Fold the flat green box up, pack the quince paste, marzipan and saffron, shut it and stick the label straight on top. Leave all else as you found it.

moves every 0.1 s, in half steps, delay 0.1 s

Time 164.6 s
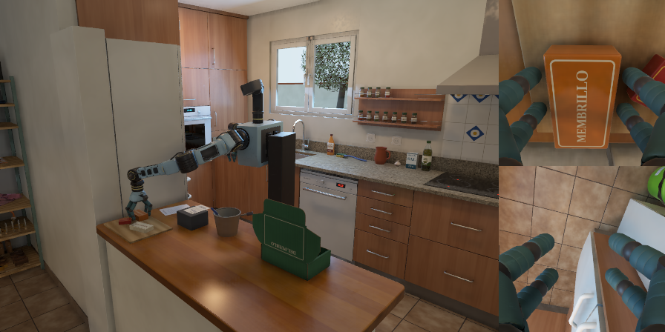C513 R474619822500600502449502414046t518469631i519531631m481531631r481469631e543568854 L354660667500600500429500430068t519542631i519457631m481458631r481542631e425584645

hold
Lt500496500i500505500r500495500
Lt500496500i500505500m500505500r500495500
Lt500495500i500505500m500505500r500495500
Lt500495500i500505500m500505500r500495500
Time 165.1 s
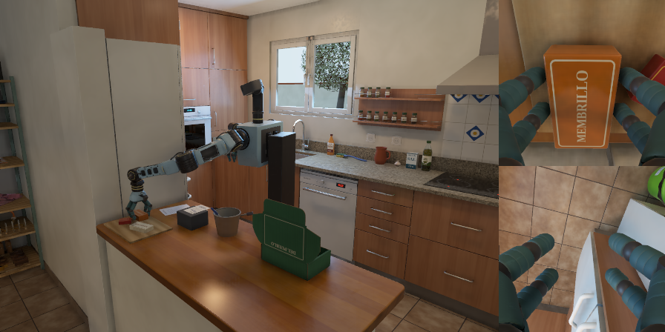C513 R474619822500600502449502414046t518469631i519531631m481531631r481469631e543568854 L354660667500600500429500430058t519537631i519463631m481463631r481536631e425584645

Lt500495500i500505500m500505500r500495500
Lt500499500i500501500m500501500r500499500
Lt500496499i500506499m500507499r500494499
Lt500492498i500512498m500513498r500488498
Lt500490498i500517497m500517497r500484497
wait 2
Li500515497m500515497
L502492501
L502466501
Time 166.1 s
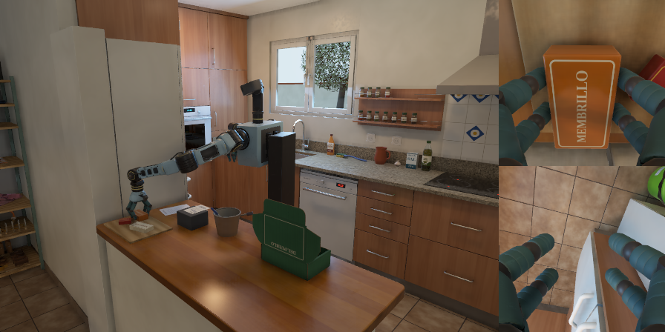C513 R474619822500600502449502414046t518469631i519531631m481531631r481469631e543568854 L354661667500600500429500430050t519533631i519467631m481467631r481533631e425584645

L504434500500498500500
L513404501500496500500
L522390504500492500500
L539392507500484500500
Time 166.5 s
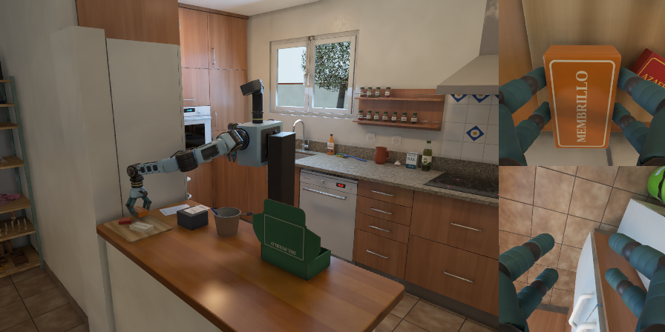C513 R473619822500600502449502414046t518469631i519531631m481531631r481469631e543568854 L355651668500600500430500429050t519533631i519467631m481467631r481533631e426580642

L553404509500476500500
L574420512501468498500
L588434515501462498500
L602442517501456498500
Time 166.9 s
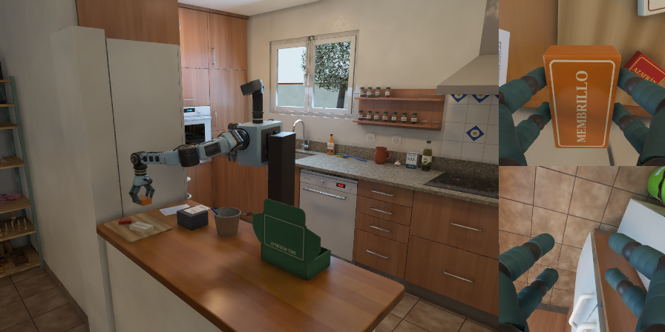C513 R473619822500600502449502414046t518469631i519531631m481531631r481469631e543568854 L362637669499600499439499421050t519533631i519467631m481467631r481533631e432572634

L610446520501452498500
L616448521501448498500
L616448521503448499500
L616448521503448499500
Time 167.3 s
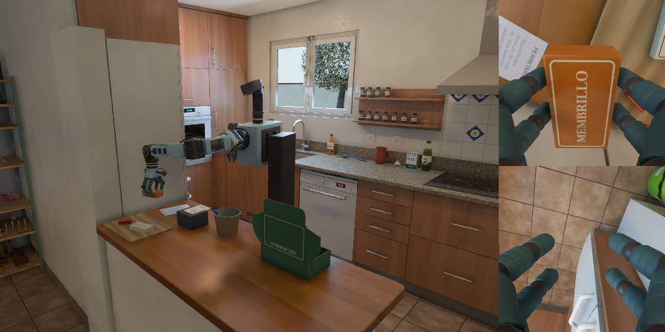C513 R474619822500600502449502414046t518469631i519531631m481531631r481469631e543568854 L376630672499600499458499409050t519533631i519467631m481467631r481533631e439564628

L616448521501448498500
L616448521502448496500
L610452520502450496500
L584464515502464496500
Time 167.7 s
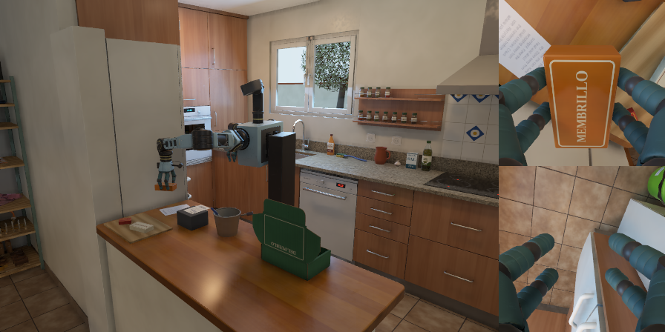C513 R474619822500600502449502414046t518469631i519531631m481531631r481469631e543568854 L395621675499600499488499401050t519533631i519467631m481467631r481533631e451551623

hold
hold
hold
hold
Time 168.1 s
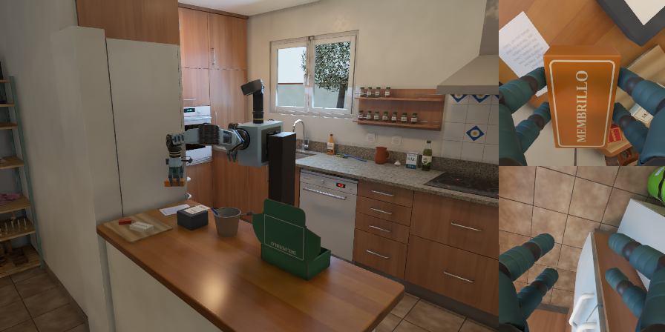C513 R474619822500600502449502414046t518469631i519531631m481531631r481469631e542568854 L403618677500600500500500400050t519533631i519467631m481467631r481533631e455549622

hold
hold
B496501506
B489501516
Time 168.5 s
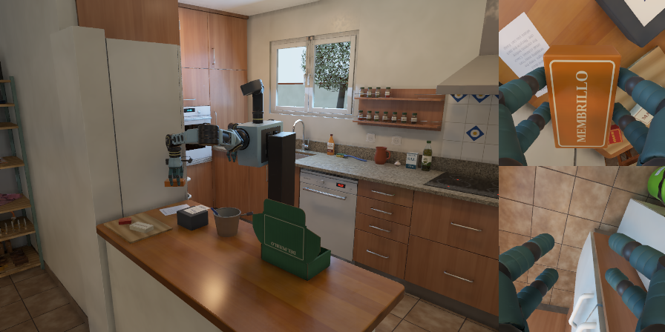C513 R473619822500600502449502414046t518469631i519531631m481531631r481469631e542568854 L403618677501600500500500400050t519533631i519467631m481467631r481533631e456549621

B481502529
B473502540
B466503551
B460503560
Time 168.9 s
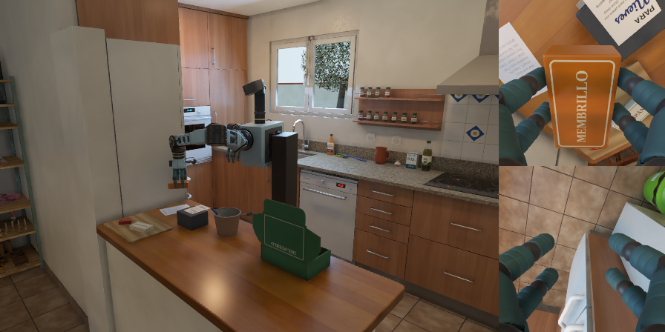C513 R472619813500600502457502410046t518469631i519531631m481531631r481469631e537568850 L415618662501600500509500400050t519533631i519467631m481467631r481533631e476548609

B455503569
B450503575
B447503580
B446503582
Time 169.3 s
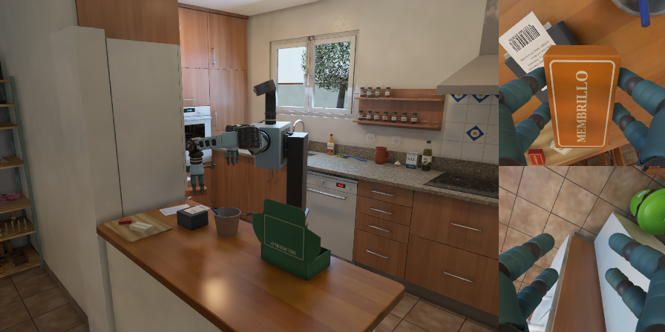C513 R471619793500600502473502404046t518469631i519531631m481531631r481469631e530568842 L441618635501600500526500403050t519533631i519467631m481467631r481533631e506549595

B445503583
L503496504499500502500 B445503582
B447503580
B450503576
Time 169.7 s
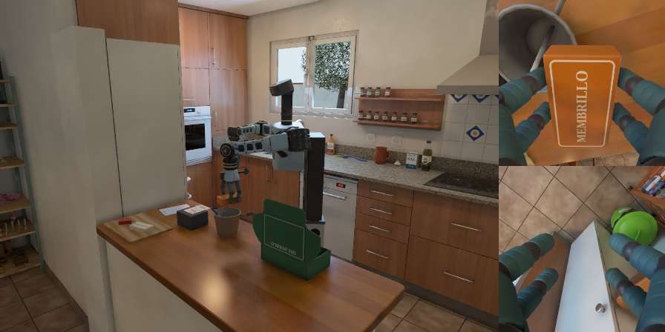C513 R478619764499600502499502400046t518469631i519531631m481531631r481469631e520568825 L490618603500600500550500414050t519533631i519467631m481467631r481533631e568549582

B455503569
B460502560
B466502551
L497498505 B473502541
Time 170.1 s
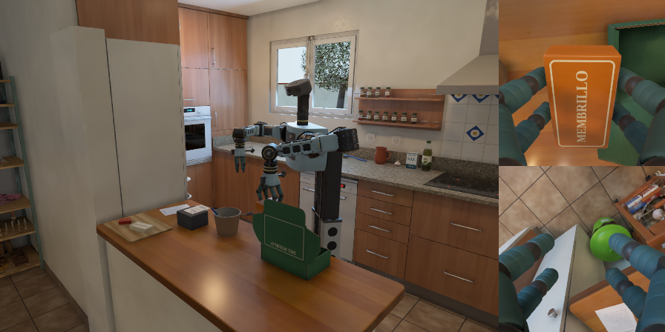C513 R486619747499600502516502401046t518469631i519531631m481531631r481469631e517568816 L525618591500600500564500423050t519533631i519467631m481467631r481533631e599549582

B481502530
B489502517
hold
hold
